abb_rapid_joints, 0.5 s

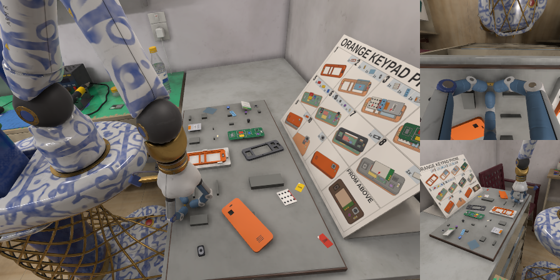R joints 20 26 -19 132 19 25 -106, 328 -203 14, 0 0 -100, 63 78 0, 12, tips 0 -14 132, 12 8 133, -11 7 131. Torso joints 455. Base. Camera 373 -513 453, 8 77 -63, 97 -21 -12
MoveAbsJ [20.4,25.6,-18.8,131.7,19.3,25.3,-106.1], vmax, fine, tool0;
g_MoveTo 11.9;
Set_thumb [0.0,-14.1,132.5];
Set_index [12.3,8.3,132.6];
Set_middle [-11.0,6.6,131.5];
Set_torso [454.8];
Set_base [0.0,0.0,0.0];

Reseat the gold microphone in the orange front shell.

MoveAbsJ [20.0,24.8,-19.3,131.7,18.8,26.0,-105.5], vmax, fine, tool0;
g_MoveTo 9.6;
Set_thumb [0.0,-12.6,131.3];
Set_index [11.0,6.2,131.2];
Set_middle [-11.2,6.6,131.4];
Set_base [0.1,-0.1,0.0];
